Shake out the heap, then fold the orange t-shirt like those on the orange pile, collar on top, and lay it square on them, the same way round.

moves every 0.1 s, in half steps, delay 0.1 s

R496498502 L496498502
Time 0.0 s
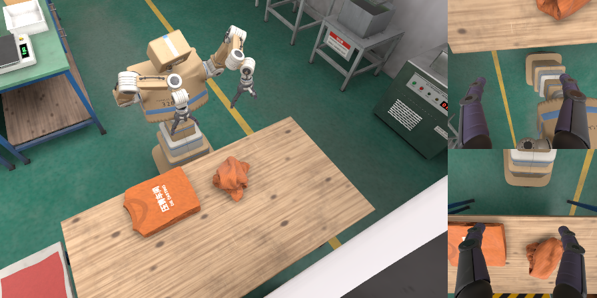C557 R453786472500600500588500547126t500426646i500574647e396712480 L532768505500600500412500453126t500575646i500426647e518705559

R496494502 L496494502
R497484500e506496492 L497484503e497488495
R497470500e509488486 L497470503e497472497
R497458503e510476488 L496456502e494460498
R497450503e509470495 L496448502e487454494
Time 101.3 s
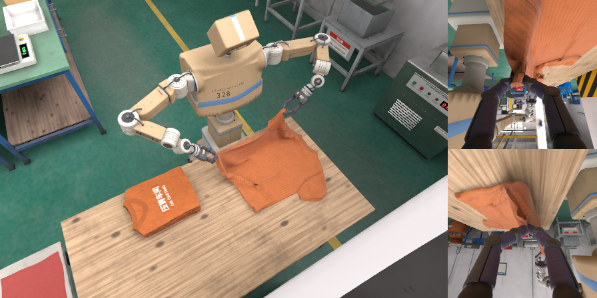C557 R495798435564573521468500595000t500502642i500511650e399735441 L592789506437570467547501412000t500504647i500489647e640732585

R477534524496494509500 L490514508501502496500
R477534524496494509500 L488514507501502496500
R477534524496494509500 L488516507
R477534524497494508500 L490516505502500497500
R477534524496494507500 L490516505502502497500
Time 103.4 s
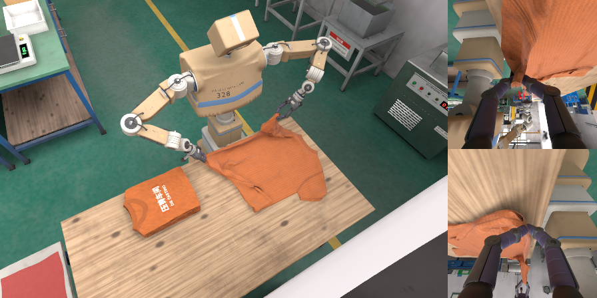C557 R479826451544587522456500590000t500502642i500511650e399741442 L586802509442576472544501410000t500504647i500489647e642734580

hold
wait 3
E500504
E498522
E494547
E492565
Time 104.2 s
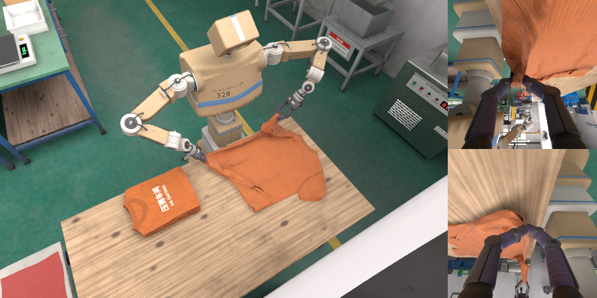C557 R479826451544587522456500590000t500502642i500511650e399741442 L586802509442576472544501410000t500504647i500489647e642734580

E492562
E495542
hold
hold
hold
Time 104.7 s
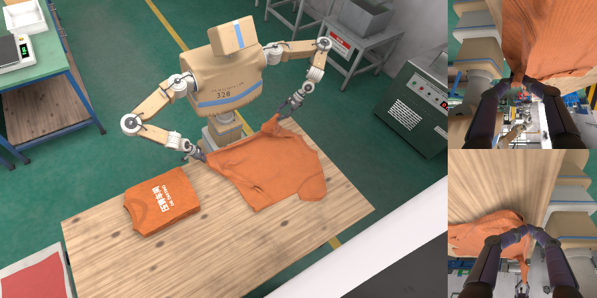C557 R479826451544587522456500590000t500502642i500511650e399741442 L586802509442576472544501410000t500504647i500489647e642734580

hold
hold
hold
R501496498 L502498492499500497500
R501496494499500502500 L509498482500500496500
R506496487 L513496471503500495500
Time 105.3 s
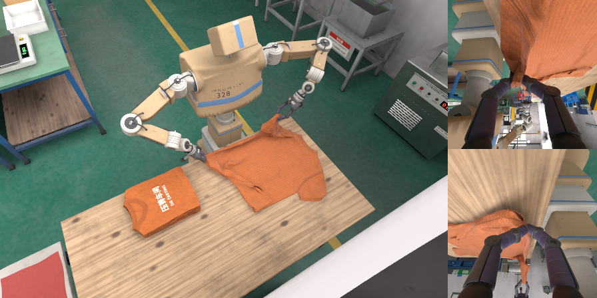C557 R479826451544587522456500590000t500502642i500511650e399741442 L587802508443577472544500410000t500504647i500489647e642734579

R508496484498500503500 L518496462503498495500
R509496482497500505500 L520496456502498492500
R510496483497500505500 L521496457502498492500e507490450
R511496481498500503500 L521496457502496492500
R509496482498500503500 L520498459502496492500
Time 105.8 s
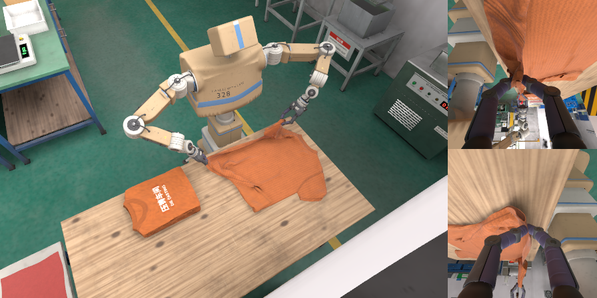C557 R481826446541589520456500590000t500502642i500511650e402741439 L592802497447581474545500411000t500504647i500489647e644734568

R509498482497500505500 L520500459502496492500
R511500481497500505500 L521502457502496492500
R511502481497500505500 L520510459502496492500
R511502481 L519518460504496493500
R510504483498500503500 L517522464503496495500
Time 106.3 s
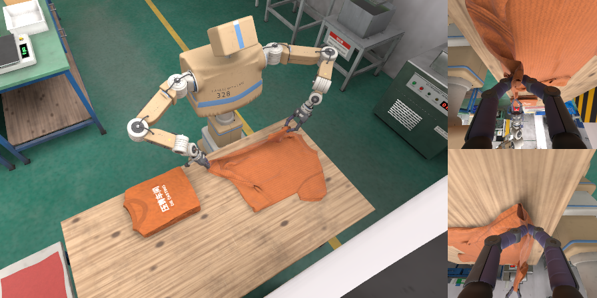C557 R484827440538591518457500590000t500502642i500511650e407741435 L598804485454585474548500412000t500504647i500489647e644733556

R508506484498500503500 L516524465501496494500
R507508485498500503500 L517528468501496494500
R508508486498500503500 L516530470501496494500
R508508486497500505500 L515532472501496494500
R507508488497500505500 L515532472504494493500
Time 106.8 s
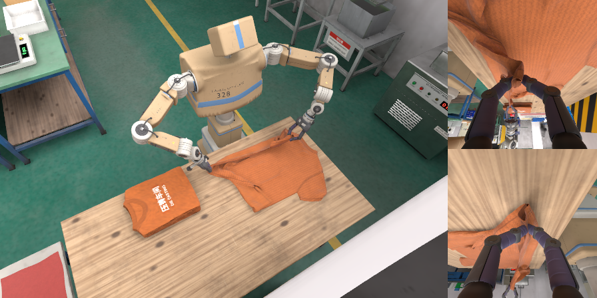C557 R487829435535592517457500590000t500502642i500511650e412742433 L603812475458588475551500414000t500504647i500489648e642735546

R507510488 L514534473504494493500
R506512490498498503500 L511536474501496494500
R506514490497498505500 L510538476501496494500
R505512491497500505500 L510540480503496495500e485512463
R504512493498500503500 L509540482503496495500
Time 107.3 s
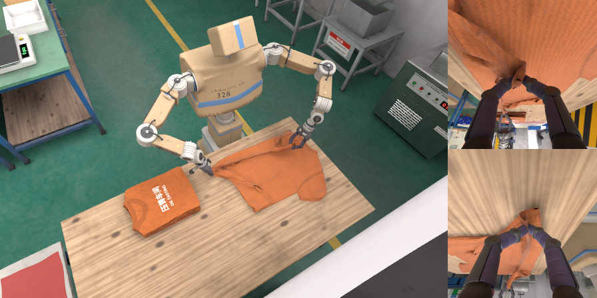C557 R489833432531594515456500590000t500502642i500511650e417744430 L606823468464590477554500416000t500504647i500489648e639739536

R502514492498500503500 L508542484501496494500
R504514493498500503500 L507542485501496494500
R503514495498500503500 L507542488503496495500
R503512499 L505534491502496497500
R500508500499500502500 L502524497500498496500
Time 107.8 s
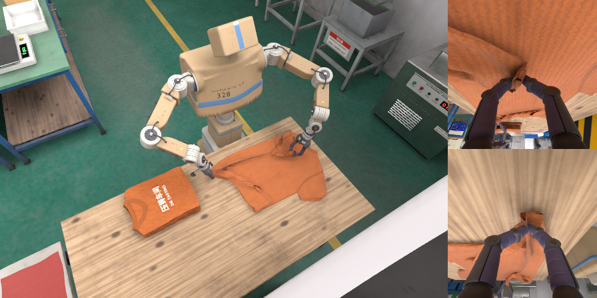C557 R490837430529595514457500590000t500502642i500511650e421746429 L609835463468592478557500418000t500504647i500489648e635744528

L500512500499498497500
L499502502
R499498502
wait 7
Rt500524483i500450459 Lt500467476i500546465
Rt500507494i500468478 Lt500484488i500529482
Rt500482502i500500494 Lt500511497i500500496
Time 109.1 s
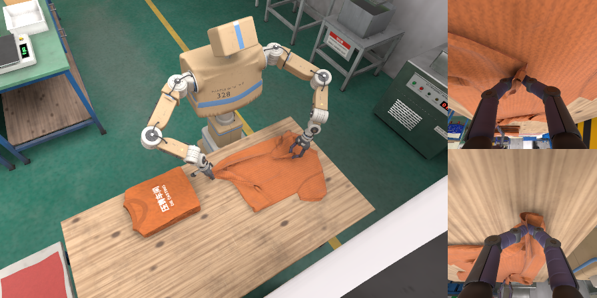C557 R490838429528595514457500590000t500502642i500511650e422747429 L609838463470593478558500419000t500504647i500489648e634746527

Rt500470504i500517497 Lt500523499i500484499
Rt500468505i500519497 Lt500525500i500479500
Rt500479502i500519500 Lt500518501i500481502
Rt500494500i500508500 Lt500506500i500492501
Rt500501500i500502501 Lt500499500
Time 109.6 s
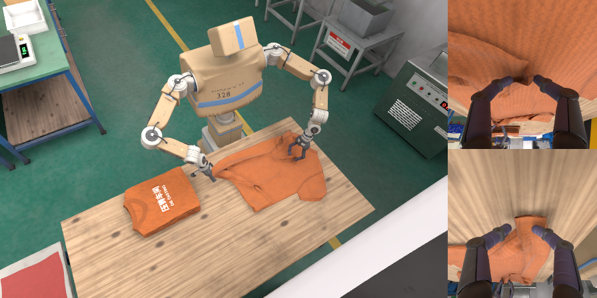C557 R490838429528595514457500590040t500470646i500526646e422747429 L609838463470593478558500419039t500529646i500473646e634746527

Ri500499501 Li500501500
Li500501500
hold
hold
R500480500500502500500 L502480501500498500500
R499460497500504500500e498474496 L507460500500494500500
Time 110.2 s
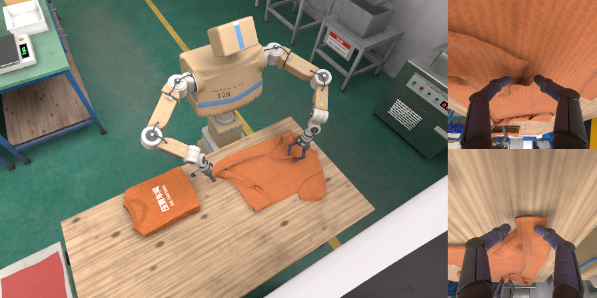C557 R490838429528595514457500590040t500471646i500528647e422747429 L609838463470593478558500419040t500529646i500472647e634746527

R500438493500508500500 L511440497500488500500
R503424488498514499500 L512424496500484500500
R506428487498522499500 L510428495499476502500
R510436487498530499500 L508436491497468501500
R516442489499532497500 L504444489497466501500
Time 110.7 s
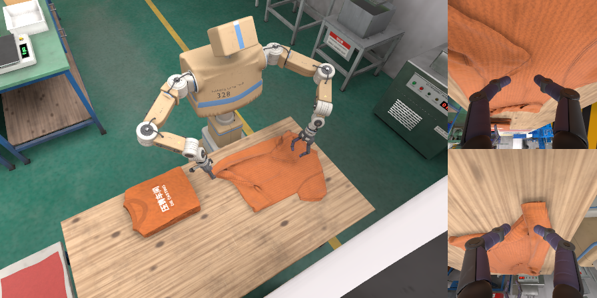C557 R490823426530595510467501594040t500471646i500528647e419739429 L612823461473593474568499427040t500529646i500472647e637739531

R520444486499532497500 L506444487496466502500
R524446487499532497500 L506446487496466502500
R529446487500534496500 L506446487496466500500
R533448487500534496500 L506448487496466500500
R538450488499534497500 L507450485497464501500
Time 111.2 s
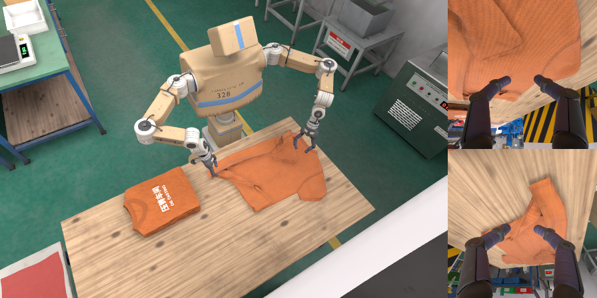C557 R496809422534594499497502600040t500471646i500528647e420733428 L614809457482591463588498452040t500529646i500472647e639734535

R541452487499534497500 L508452486496464502500
R546452486499534497500 L507456485496466502500e496478491
R549458488499532497500 L507458485496466500500e492476486
R554460488499532497500e560462490 L507460485496466500500
R559462487498534496500e567452494 L506464483497466501500
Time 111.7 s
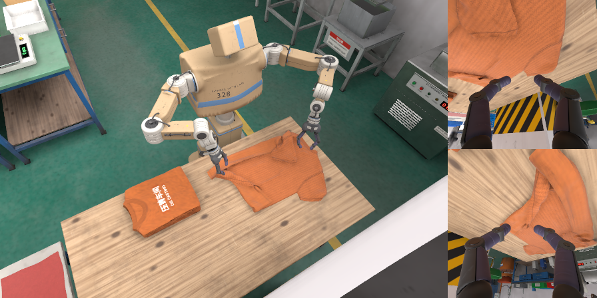C557 R508797418535593488528502596040t500471646i500528647e431727425 L616797452495590456599498483040t500529646i500472647e638728534

R562464486498534496500e575452499 L509466482497466501500
R567468486498534496500e578458503 L507470481496466500500
R572472485498534496500e586470508 L506472483496466500500e484476469
R577476485500534496500e593476512 L506476483497464501500e478470470
R580480488500532496500e595472520 L508478479496464500500e475468468
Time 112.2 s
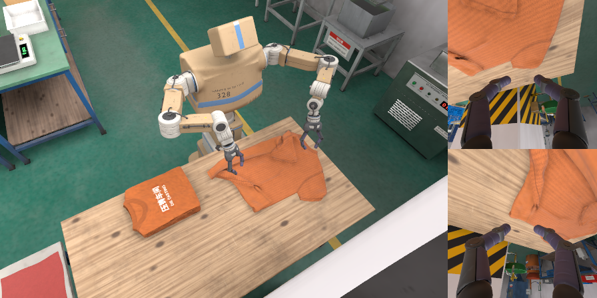C557 R525788413532592476556502583040t500471646i500528647e451716425 L619789447509588454599498515040t500529646i500472647e635723528

R581486486498532496500e597480528 L508484479496466500500e476474467
R578488486496530495500 L509488482497470501500e475480468
R565492490498524496500 L506492487497476501500e479488473
R546496493499516497500 L502494489497482501500e483494478
R521498496498508499500 L500496496498490499500e489498487
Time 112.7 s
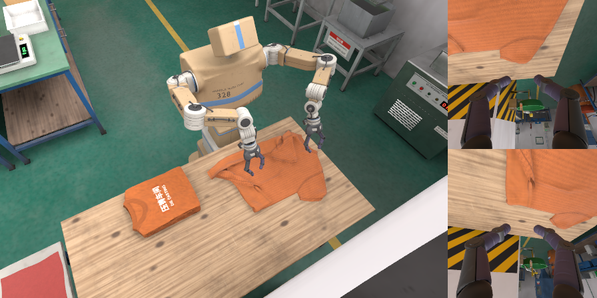C557 R547785409526591468577500564040t500471646i500528647e476711432 L622785442521587455590500543040t500529646i500472647e629717521

hold
R496496502
hold
L496498502
hold
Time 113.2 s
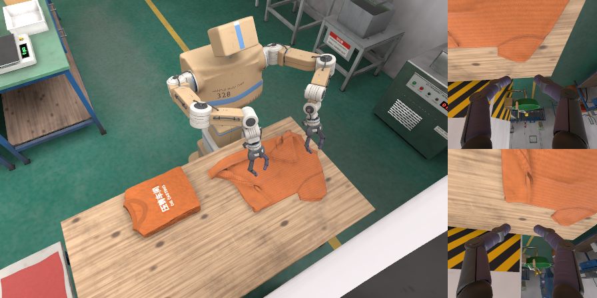C557 R550785408526591466579501561040t500471646i500528647e480712434 L623785441524587456588500547040t500529646i500472647e628716519

R497502501 L497500501
R497510501e502528497 L497510501e501528494
R496524502e502550492 L496524502e503552495
R496538500e502560492 L498538503e503564495
R497548501e504566493 L497548501e502570492
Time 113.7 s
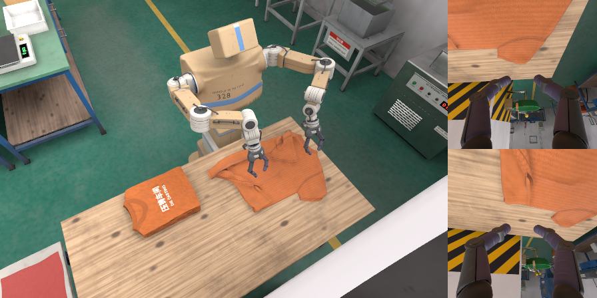C557 R550789408526591466579500561040t500471646i500528647e480717433 L623789441523587456588500547040t500529646i500472647e629721519

R498542503e503558495 L497542501e500560493
R496534502e502548497 L496534502e499550495
R496534502e504548498 L498532503e500550496
R496536502e504550498 L496534502e499552495
R497538501e504552498 L497540501e500554493
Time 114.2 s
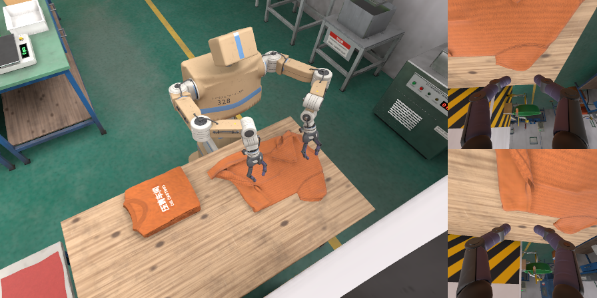C557 R550801408526591466579500561040t500471646i500528647e480731431 L623801441523587456588500547040t500529646i500472647e630737518

R497540501e504552498 L497540501e500554493
R496542502e504556498 L497540501e500556493
R498542503e504556498 L498540503e500552493
R499540502e504554498 L496540502e500548496
R496542502e504554498 L496540502500500500500e500548496
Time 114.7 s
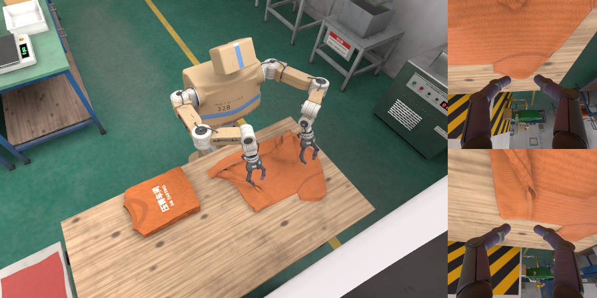C557 R550813408526591466579500561040t500471646i500528647e480745430 L623813441523587456588500547040t500529646i500472647e630751518

R496538502e502548497 L497538501e500544493
R497524501e503534499 L499524502e499534495
R497512501 L498512503
L496500502
R498496503
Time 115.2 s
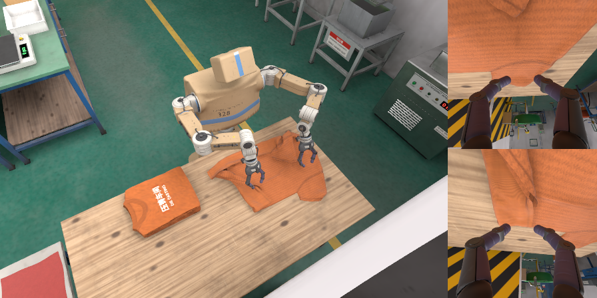C557 R550820408526591466579500561040t500471646i500528647e480756429 L623820441523587456588500547040t500529646i500472647e631761517

hold
hold
hold
B503500500
B510500500
B517500500
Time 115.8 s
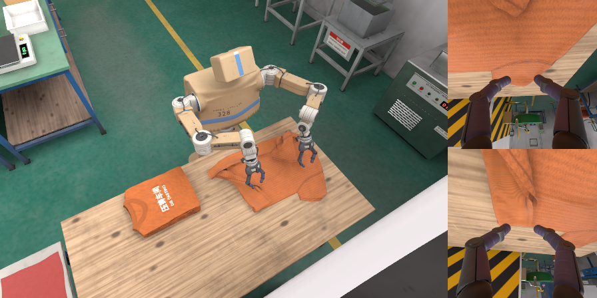C557 R550820408526591466579500561040t500471646i500528647e480755429 L623820441523587456588500547040t500529646i500472647e631760517

B519500500
B515500500
hold
hold
hold
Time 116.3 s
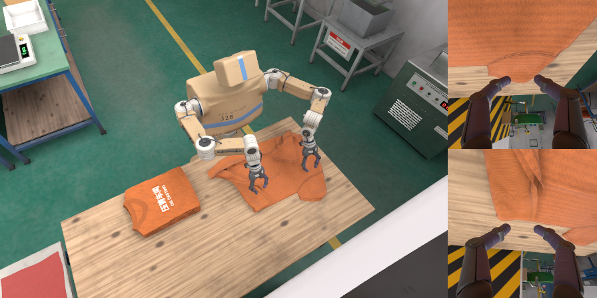C557 R554821401525591467579500561040t500471646i500528647e484755423 L626821434523587456588500547040t500529646i500472647e634760510

hold
hold
R504500498 L504498489e494494494
R509498496 L512498479e490484489
R514502492500502500500e521490512 L520500467498502499500e487480487
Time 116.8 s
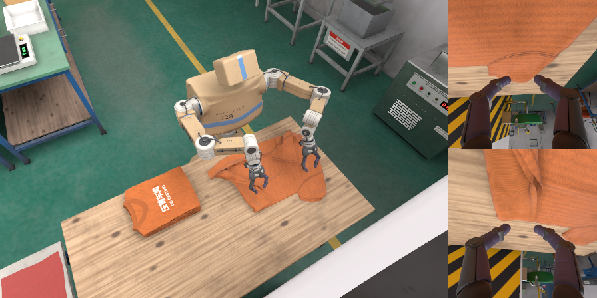C557 R554820401526591466579500561040t500471646i500528647e484755423 L626820433523587456589500547040t500529646i500472647e634760510

R519508488e525486517 L526506457498504499500e485492479
R524506487500502500500e528488519 L529508452498504499500e479500476
R523512486e529502518 L526516453498504499500
R523518486503502499500 L526520453
R523522486 L525524454498504499500
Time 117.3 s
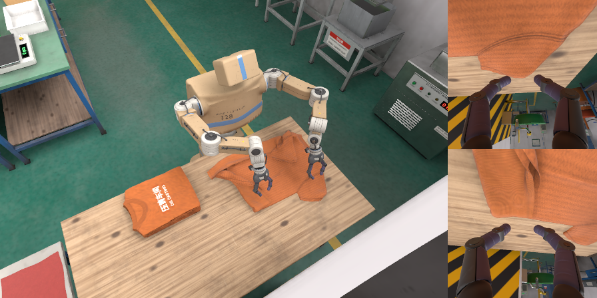C557 R560823398525591466580501560040t500471646i500528647e490753427 L634823422522586455590500544040t500529646i500472647e629758505

R522524487500502500500 L522528460
R522526487 L520534463497502498500
R519530488500502500500 L516542465
R513532489 L512544472
R509528494 L509538482
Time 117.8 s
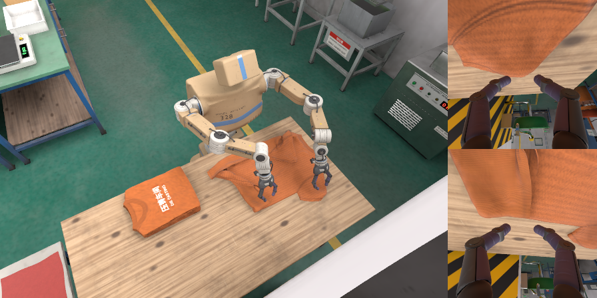C557 R566830394523592468581500559040t500471646i500528647e499758433 L640832410521586454591500542040t500529646i500472647e621763496

R505520496 L503528490
R500510500498500499500 L499514497
hold
hold
hold
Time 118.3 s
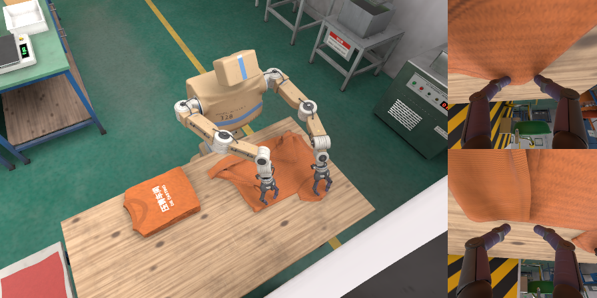C557 R569835392524591467581500559040t500471646i500528647e503762435 L642839406522586453591500542040t500529646i500472647e615768492

hold
hold
L493496508
R492500505 L492496509
hold
R493498503
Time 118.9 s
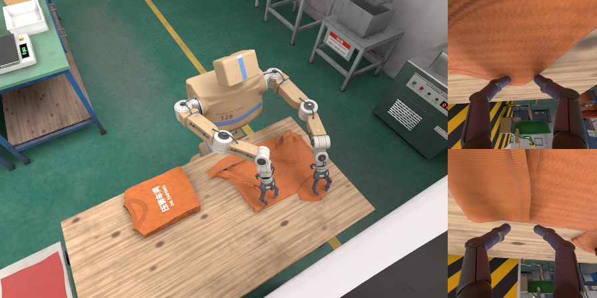C557 R568836392524591467581500559040t500471646i500528647e502762435 L642839407522586453591500542040t500529646i500472647e616768493

hold
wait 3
L497500505
L497502505
L497504505
L497504505
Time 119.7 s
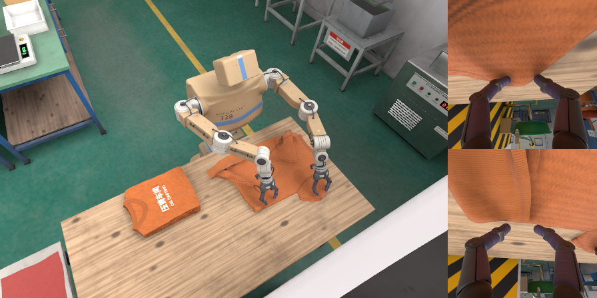C557 R568836392524591467581500559040t500471646i500528647e502762435 L642840407522586453591500542040t500529646i500472647e616768493

L494504506
L494504506
L497504505
L497504505
L497504505
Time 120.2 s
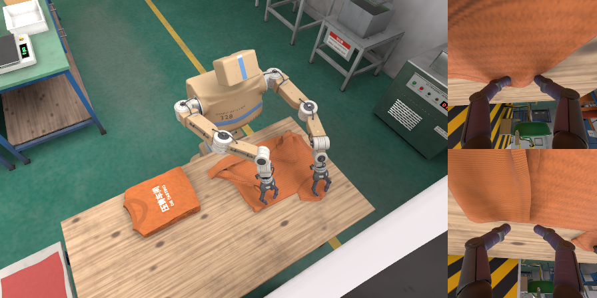C557 R568836392524591467581500559040t500471646i500528647e502762435 L642841407522586453591500542040t500529646i500472646e616769493

L497496505
hold
hold
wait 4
L497498505
L498500503
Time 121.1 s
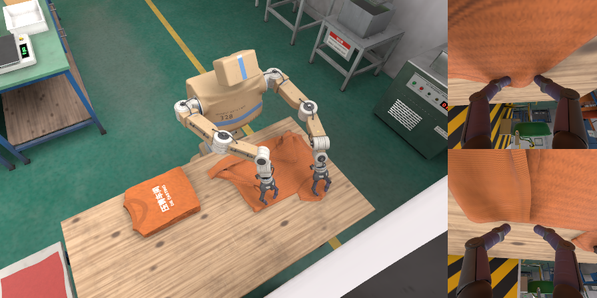C557 R568836392524591467581500559040t500471646i500528647e502762435 L642841407522586453591500542040t500529646i500472646e616769493

hold
hold
Li500499501
L497500505
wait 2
Lt500496500i500505500
L498502503
Lt500496500
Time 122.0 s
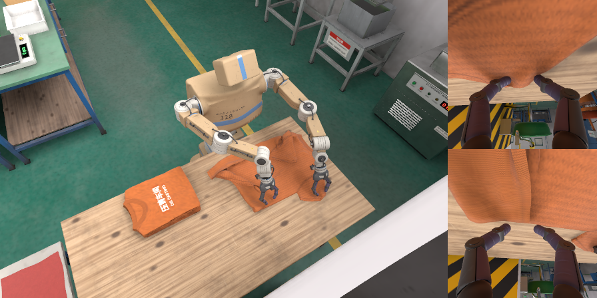C557 R568836392524591467581500559040t500471646i500528647e502762435 L642841407521586453591500542039t500528646i500473646e616770493

L497500505t500496500i500505500
Lt500496500
L499502506t500496500i500504500
Lt500496500i500504500
Lt500496500i500504500
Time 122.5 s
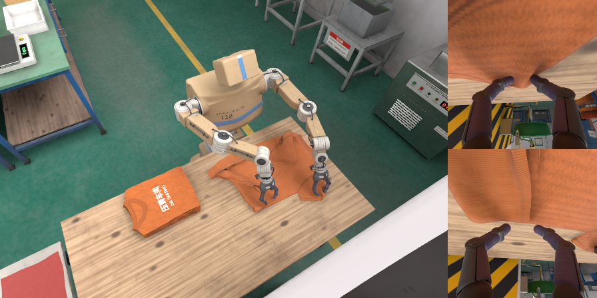C557 R568836392524591467581500559040t500471646i500528647e502762435 L642841406521586453591500542027t500521646i500478646e615770492

Lt500496500
Lt500496500i500504500
Lt500496500
Lt500496500
L497502505t500496500i500498501
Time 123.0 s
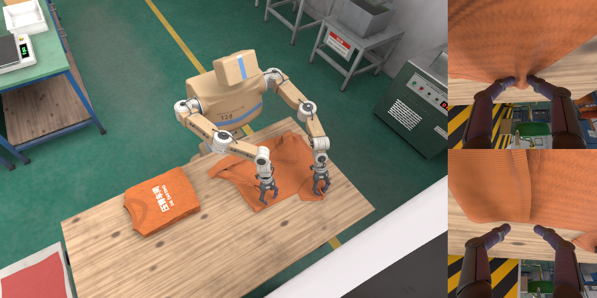C557 R568836392524591467581500559040t500471646i500528647e502762435 L642841406522586453591500542017t500515646i500481646e615770492

Lt500496500
Lt500496500
L499502506t500496500
Lt500495500
Lt500495500
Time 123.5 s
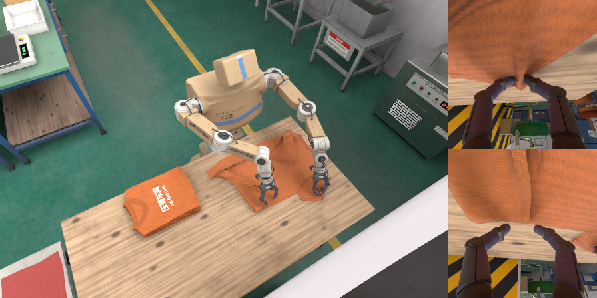C557 R568836392524591467581500559040t500471646i500528647e502762435 L642842406522586453591500542012t500509646i500481646e615770492

Lt500495500
Lt500495500
Lt500499499i500500501
Lt500487493i500519493
Lt500476484i500536481
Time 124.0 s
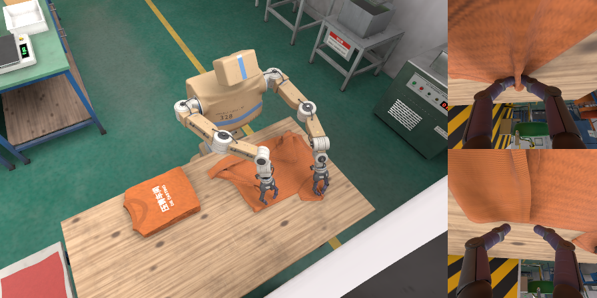C557 R568836392524591467581500559040t500471646i500528647e502762435 L642842406522586453591500542006t500504646i500481646e615770492

Lt500470478i500544471
L498500508
R496496502
L499502506
hold
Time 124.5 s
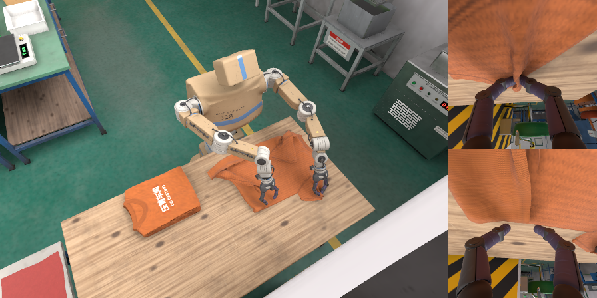C557 R568836392524591467581500559040t500471646i500528647e502762435 L642842406522586453591500542001t500501644i500484645e615770492

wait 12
R495500504
R496504507
R496506507
R496508507
R495508509
